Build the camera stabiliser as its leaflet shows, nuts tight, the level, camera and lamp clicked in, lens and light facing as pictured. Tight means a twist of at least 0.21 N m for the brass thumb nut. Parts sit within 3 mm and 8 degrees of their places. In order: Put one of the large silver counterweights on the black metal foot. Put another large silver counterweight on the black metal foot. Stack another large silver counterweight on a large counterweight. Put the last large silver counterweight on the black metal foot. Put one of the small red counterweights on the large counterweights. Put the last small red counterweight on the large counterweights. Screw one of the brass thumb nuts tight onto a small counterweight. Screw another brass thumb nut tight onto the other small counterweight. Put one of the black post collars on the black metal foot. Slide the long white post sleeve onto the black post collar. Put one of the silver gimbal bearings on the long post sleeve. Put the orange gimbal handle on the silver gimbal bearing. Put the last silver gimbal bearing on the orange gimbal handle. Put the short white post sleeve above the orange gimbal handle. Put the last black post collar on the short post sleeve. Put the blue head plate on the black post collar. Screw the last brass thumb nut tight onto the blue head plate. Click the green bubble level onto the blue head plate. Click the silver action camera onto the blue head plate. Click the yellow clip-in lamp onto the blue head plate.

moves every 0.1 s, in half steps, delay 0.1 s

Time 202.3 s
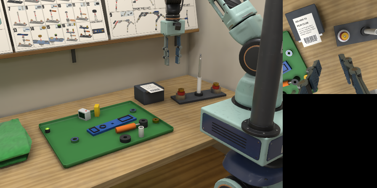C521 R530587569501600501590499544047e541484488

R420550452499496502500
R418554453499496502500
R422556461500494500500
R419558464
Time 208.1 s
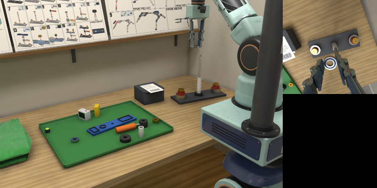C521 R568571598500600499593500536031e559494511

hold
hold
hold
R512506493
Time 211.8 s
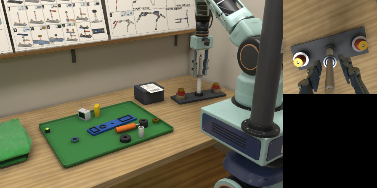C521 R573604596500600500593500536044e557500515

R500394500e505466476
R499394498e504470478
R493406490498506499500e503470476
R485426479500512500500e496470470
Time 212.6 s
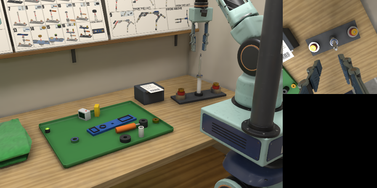C521 R566574586500600500598500519044e554484499

R442544419500538500508
R441548418500536500500
R440548420498536499500e463488448
R437550421498536501500e460494451
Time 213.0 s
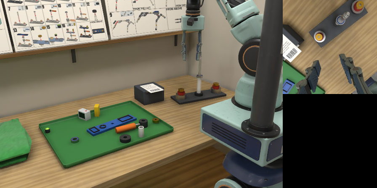C521 R553583568500600501600500492052e546479485

R435550423498536499500
R436548425500536500500
R434550427500536500500
R433550429498536499500
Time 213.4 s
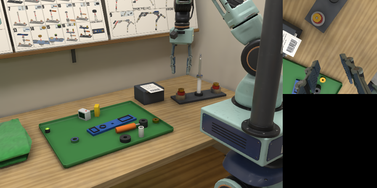C521 R539594552500600501594500465052e539478475

R429552429498538501500
R428552431499538502500
R428552431500536500500e454522457
R428552433500536500500e450528458
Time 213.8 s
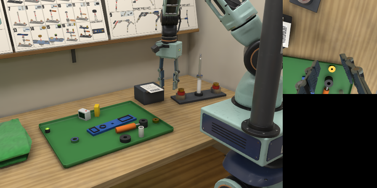C521 R524605537500600500580500440052e529482466

R425556436499536502500e451532461
R427556441499536502500
R431556444499534502500
R441552454500530500500
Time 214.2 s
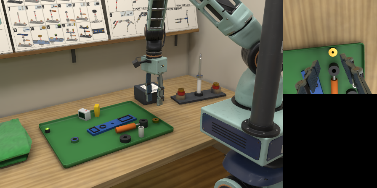C521 R507618523500600500561500420052e519490458

R456546466500524500500
R473536480499516502500
R488522492499510502500
hold
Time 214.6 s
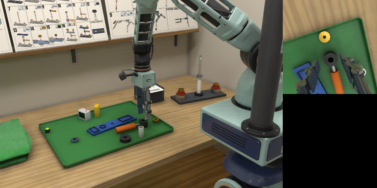C521 R499627517501600500547500412052e513496455

hold
hold
hold
R502510499500504500500
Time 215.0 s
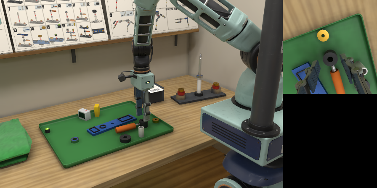C521 R499627517500600500546500411052e513496455

R502520499500508500500
R502528501500506500500
R502530501
R501526498
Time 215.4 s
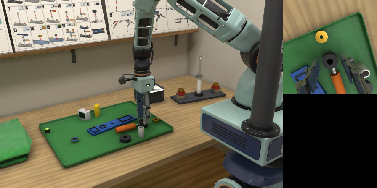C521 R499632517500600500542500409052e512499457

R500520500
R500510500
R500504500
hold
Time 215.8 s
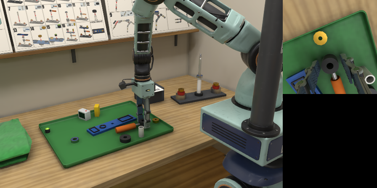C521 R499636517500600500543500410052e511501458

R500500500500502500481
hold
hold
hold
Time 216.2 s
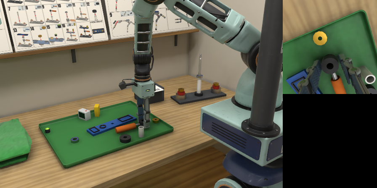C521 R499636517500600500542500409038e511501458

hold
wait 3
R500488500500498500490
R500478500500494500500e506488487
R501474502500486500500
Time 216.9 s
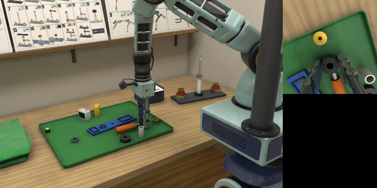C521 R499634517500600500543500410037e511499457

R506474508500476500500
R510472515500468500500
R513470520500464500500
R514470523500464500500
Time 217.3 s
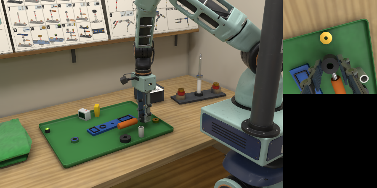C521 R501628519500600500560500420037e515495459

R516472525500464500500
R519472526500464500500
R521472529500464500500
R523472530500464500500
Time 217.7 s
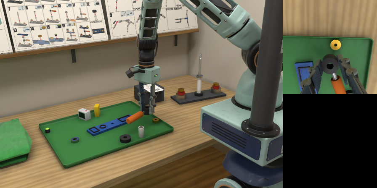C521 R505622524500600500579500439037e520490464

R523472530501462498500
R523472530501462498500
R524472532500464500500e520488518
R526474533498464499500
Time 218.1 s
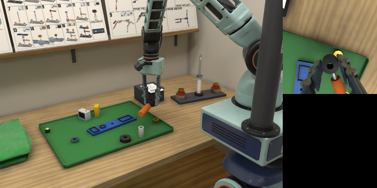C521 R510615531500600500594500465037e526486468

R526474531498464499500
R526472531500464500500
R528472531500464500500
R530474532500464500500
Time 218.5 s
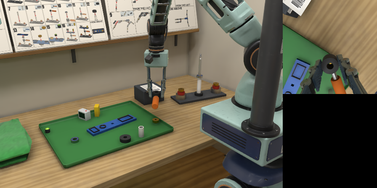C521 R516609538500600500600500491037e531483473

R530474532500464500500
R530472532500464500500
R530472532500464500500
R530474532500464500500
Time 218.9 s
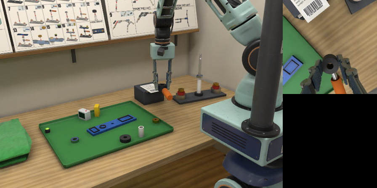C521 R522603545500600500598500519037e538480477

R532474532500464500500
R534474533500464500500
R534472533500462500500
R532474532500462500500
